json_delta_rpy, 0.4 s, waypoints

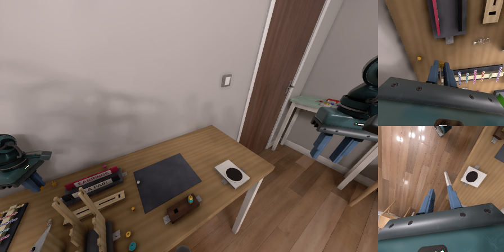R 350 -373 300, 1 0 -100, 42 91 1, 31. L 438 568 85, 1 0 -100, -99 -13 -1, 13. Base. Camera 119 -4 537, 86 -3 -52, -4 -100 0

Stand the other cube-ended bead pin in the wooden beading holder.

{"right": {"position": {"x": 0.1, "y": -0.1, "z": 0.0}}, "left": {"position": {"x": 31.4, "y": -150.0, "z": 19.1}, "rotation": {"roll": 0.1, "pitch": 0.1, "yaw": -19.0}, "grip": 0.07}}
